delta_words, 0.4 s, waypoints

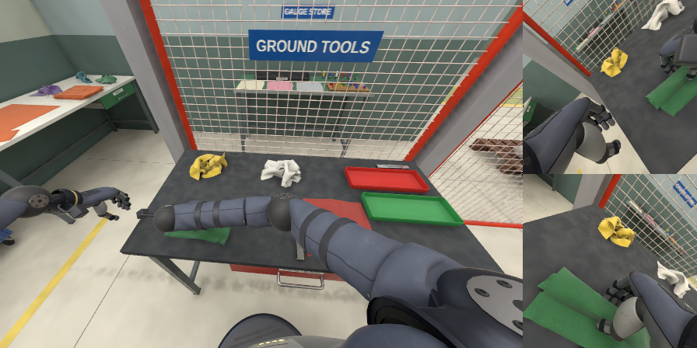R -250 609 350, 0 100 0, 12 0 99, 31, tips 16 17 125, 23 63 127, 4 63 127, -13 62 122, -28 54 109. L -485 517 332, 0 100 1, -28 1 -96, 26, tips 15 -26 124, 21 -67 125, 4 -67 125, -13 -68 121, -28 -69 109. Base. Head -15 45. Camera 1480, 0 71 71, 100 0 0

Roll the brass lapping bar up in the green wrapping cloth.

R down 1 tipaway 0 close 15t503546485i497472490m500482494r500495499l500497500 L left 1 tipaway 0 open 1t500500500i500499500m500500500r500500500l500499500 B500500500 E500500
